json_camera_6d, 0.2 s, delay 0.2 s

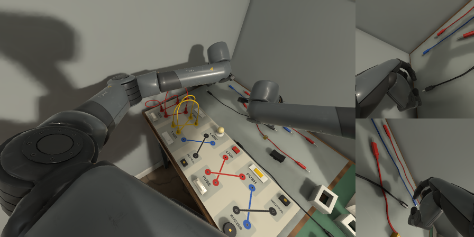R 415 20 571, 34 82 47, 79 -51 33, 10, tips 17 28 108, 26 65 109, 6 44 75, -13 40 67. L 174 -182 704, -26 50 83, -62 57 -54, 9, tips 17 -28 108, 26 -65 109, 6 -43 75, -13 -40 67. Base. Head 28 52. Camera 1330, -1 -61 -79
{"right": {"position": [0.415, 0.020, 0.571], "rotation": [-0.508, -0.259, 0.821, 0.793, -0.513, 0.329], "gripper": 0.010, "thumb": [0.017, 0.028, 0.108], "index": [0.026, 0.065, 0.109], "middle": [0.006, 0.044, 0.075], "ring": [-0.013, 0.040, 0.067]}, "left": {"position": [0.174, -0.182, 0.704], "rotation": [0.742, 0.650, -0.162, -0.618, 0.570, -0.541], "gripper": 0.009, "thumb": [0.017, -0.028, 0.108], "index": [0.026, -0.065, 0.109], "middle": [0.006, -0.043, 0.075], "ring": [-0.013, -0.040, 0.067]}, "base": [0.000, 0.000, 0.000], "head": [0.490, 0.908]}

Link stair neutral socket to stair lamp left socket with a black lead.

{"right": {"position": [0.414, 0.033, 0.594], "rotation": [-0.418, -0.104, 0.902, 0.744, -0.610, 0.274], "gripper": 0.010, "thumb": [0.017, 0.028, 0.108], "index": [0.025, 0.065, 0.109], "middle": [0.006, 0.044, 0.074], "ring": [-0.013, 0.040, 0.067]}, "left": {"position": [0.175, -0.182, 0.704], "rotation": [0.742, 0.651, -0.162, -0.618, 0.570, -0.541], "gripper": 0.009, "thumb": [0.017, -0.028, 0.108], "index": [0.025, -0.065, 0.109], "middle": [0.006, -0.043, 0.075], "ring": [-0.013, -0.040, 0.066]}, "base": [0.000, 0.000, 0.000], "head": [0.489, 0.908]}
